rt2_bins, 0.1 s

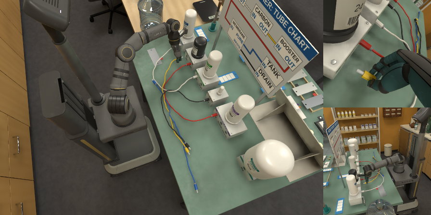R 488 221 47, 12 18 -98, -16 -97 -20, 8, tips 12 30 104, 20 50 105, 5 51 105. Base. Camera 124 -493 1043, 14 39 -91, 94 -34 0

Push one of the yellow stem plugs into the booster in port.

0 132 128 128 128 128 128 255 128 128 128 128 128 128 128 127 128 128 128 128
